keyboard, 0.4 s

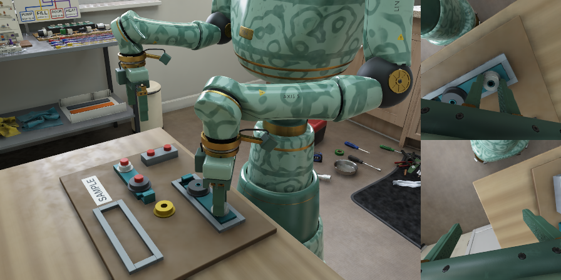R -197 406 932, 0 100 0, 43 0 -90, 110. L 19 449 571, 0 100 0, -16 0 -99, 26. Base. Camera 490, 0 48 88, 100 0 0

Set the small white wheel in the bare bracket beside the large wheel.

L> z16
